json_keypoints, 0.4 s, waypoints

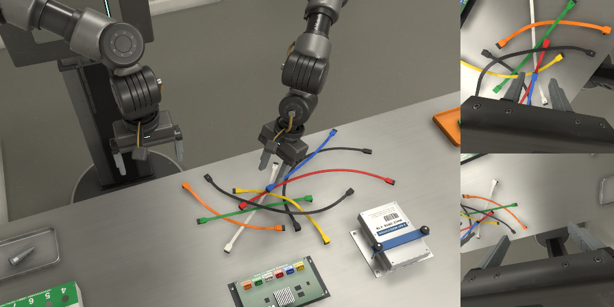R 521 90 240, 0 0 -100, 0 -100 0, 110. L 518 372 84, 11 -28 -95, -90 -43 2, 45. Camera 1162 69 1047, -59 18 -78, 29 96 0
{"right": {"points": [521.5, 90.4, 359.6, 521.4, 155.2, 239.5, 521.5, 25.2, 239.7]}, "left": {"points": [504.8, 405.9, 198.5, 488.7, 358.3, 84.7, 547.8, 386.6, 83.4]}}

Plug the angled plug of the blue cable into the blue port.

{"right": {"points": [521.4, 90.3, 359.9, 521.4, 155.2, 239.8, 521.4, 25.2, 240.0]}, "left": {"points": [505.3, 406.6, 173.8, 500.7, 364.3, 59.8, 537.3, 381.9, 59.0]}}
